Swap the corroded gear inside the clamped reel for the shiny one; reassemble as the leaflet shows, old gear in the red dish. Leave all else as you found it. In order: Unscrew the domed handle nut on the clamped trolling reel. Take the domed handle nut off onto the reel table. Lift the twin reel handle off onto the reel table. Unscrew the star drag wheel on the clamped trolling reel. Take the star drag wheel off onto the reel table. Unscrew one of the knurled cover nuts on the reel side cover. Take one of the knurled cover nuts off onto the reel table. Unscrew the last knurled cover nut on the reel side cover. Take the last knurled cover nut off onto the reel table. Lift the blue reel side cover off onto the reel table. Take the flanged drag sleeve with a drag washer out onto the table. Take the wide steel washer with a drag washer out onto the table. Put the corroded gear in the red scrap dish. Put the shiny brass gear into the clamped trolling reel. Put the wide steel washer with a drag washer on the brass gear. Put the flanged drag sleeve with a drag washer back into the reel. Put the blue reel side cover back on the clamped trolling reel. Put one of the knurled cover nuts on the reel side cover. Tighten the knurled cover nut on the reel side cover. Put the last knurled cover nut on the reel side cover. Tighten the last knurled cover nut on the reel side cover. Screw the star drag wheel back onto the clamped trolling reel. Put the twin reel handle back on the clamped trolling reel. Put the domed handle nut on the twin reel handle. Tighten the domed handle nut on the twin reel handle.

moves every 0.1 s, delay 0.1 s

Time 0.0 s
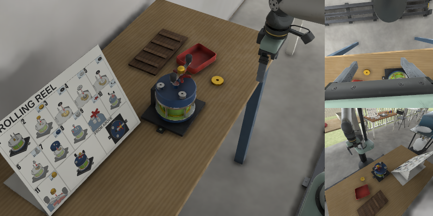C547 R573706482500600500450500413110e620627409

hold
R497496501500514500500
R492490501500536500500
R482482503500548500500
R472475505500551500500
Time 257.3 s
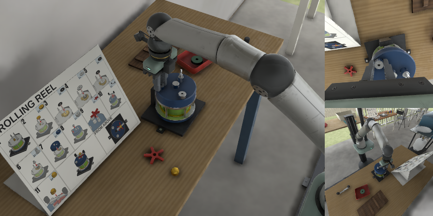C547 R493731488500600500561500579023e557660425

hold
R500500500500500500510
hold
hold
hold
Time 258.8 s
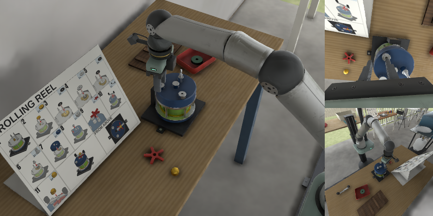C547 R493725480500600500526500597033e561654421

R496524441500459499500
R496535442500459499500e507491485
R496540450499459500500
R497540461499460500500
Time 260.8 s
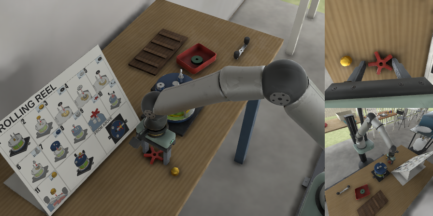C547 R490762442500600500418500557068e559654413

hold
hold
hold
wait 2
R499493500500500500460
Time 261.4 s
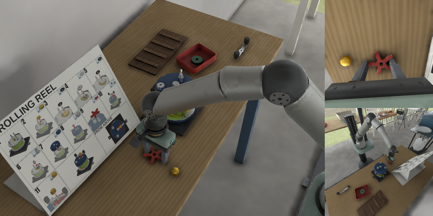C547 R490762442500600500418500557053e560654413

R500484500500500500460
R500473500500496500460
R501464503500490500500
R505460513500480500500
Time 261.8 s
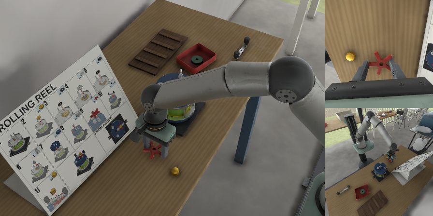C547 R490753442500600500415500553053e562651412

R509459525500470500500
R514459539500466500500
R518460549500466500500
R520460554500466500500
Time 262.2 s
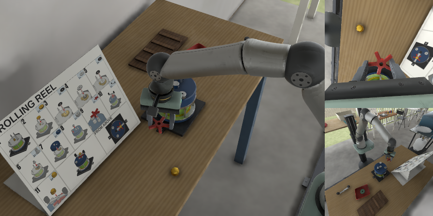C547 R495735456500600500401500510053e571645418

R520461555500465499500
R520469555500465499500
R520478554500465500500
R518488549500465500500
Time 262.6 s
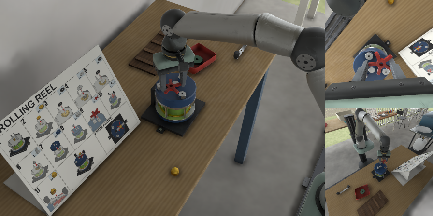C547 R504720480500600500409500458053e577644429

R515496542500466500500
R511500530500466500500
R507500518500467500500
R503500507501480500500
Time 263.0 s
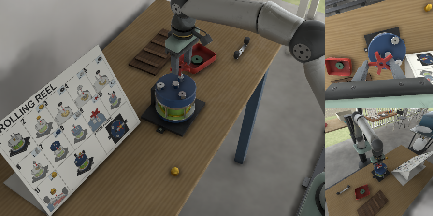C547 R510717496500600499443499418053e579647439

R500501502501494500500
R499500500500499500500
hold
R500500500
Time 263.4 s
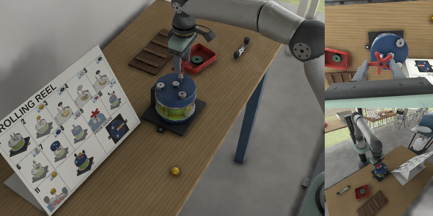C547 R510718498500600500453500412053e580648441

hold
hold
R500504500
R501509500
R500513500
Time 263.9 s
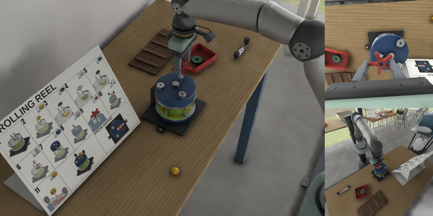C547 R510719498500600500453500412053e580648441

R500513500
R500510500
R500506500
R500503500
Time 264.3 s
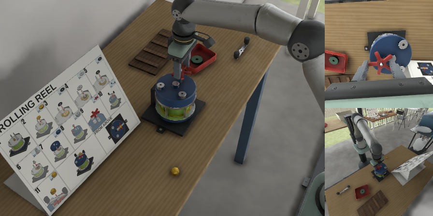C547 R510724498500600500453500412053e579649442

hold
hold
R500503500
R500505500
hold
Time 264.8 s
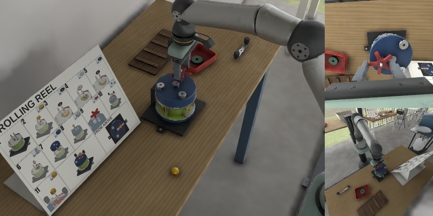C547 R510725498500600500453500412053e579649442

R500501500
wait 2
R501501499500522500500
R501501498500544500500
R501501498500551500500
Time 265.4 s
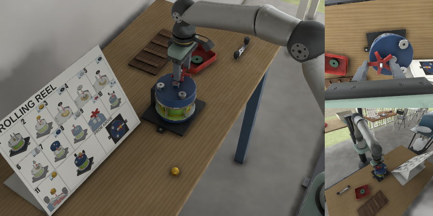C547 R511725498500600500441500419053e579649441

R501501498500552500500
R500501497500552500500
R500501497500552500500
R499501497500551500500
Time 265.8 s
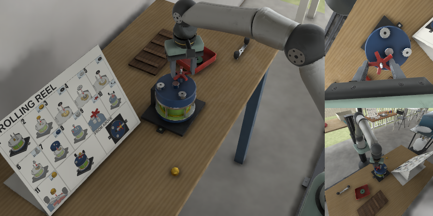C547 R511725497500600500401500486053e576648437

R499501498500551500500
R498501498500552500500
R498501498500550500500
R498501499500540500500
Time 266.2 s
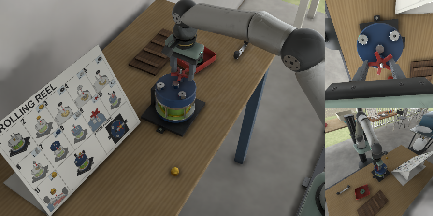C547 R511725495500600500421500561053e573648433

R498500499500529500500
R499500500500516500500
R499500500500505500515
hold
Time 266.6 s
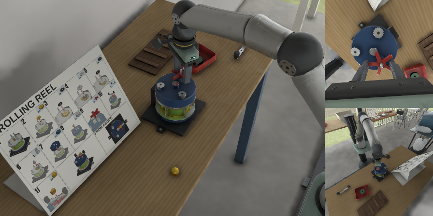C547 R510725495500600500456500590053e571649430

hold
hold
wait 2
R507500501
R515501502
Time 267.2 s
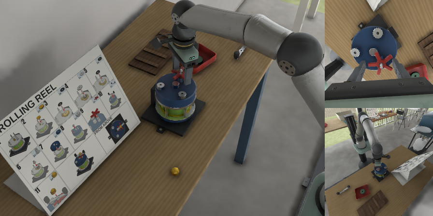C547 R510726495500600500457500590068e571649430

R520500499
R521500494
R518500488
R514500483
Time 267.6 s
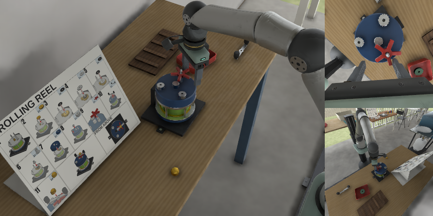C547 R519726494499600500457500590068e576645428

R507500479
R501499478
R494500479
R488500481
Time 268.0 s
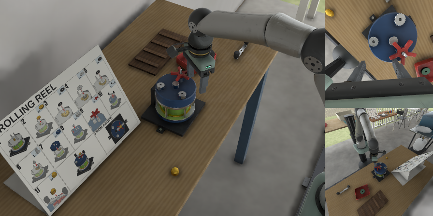C547 R521726485499600500457500590068e581640423

R482500486
R479500492
R478501500
R479501506
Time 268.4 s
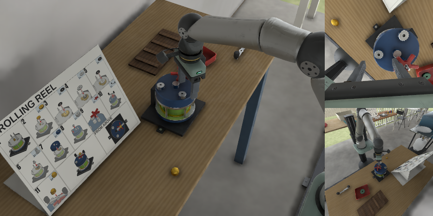C547 R513726480500600500457500590068e578641421

R482500513
R487500518
R493500521
R500500522
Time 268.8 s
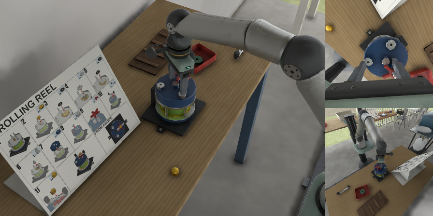C547 R506726486500600499457500590067e571647425

R507501522
R513501519
R518500513
R521500507
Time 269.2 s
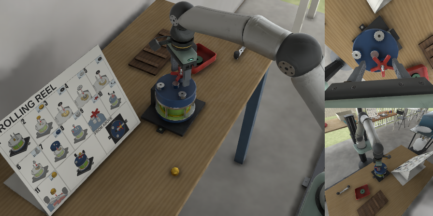C547 R510726494500600499456500590068e570649430

R522500499
R521500492
R518499486
R513500482
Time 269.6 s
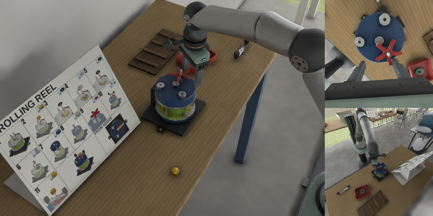C547 R519726493499600500456500590068e576645428

R506500479
R499500477500500499500
R491500479
R486500482
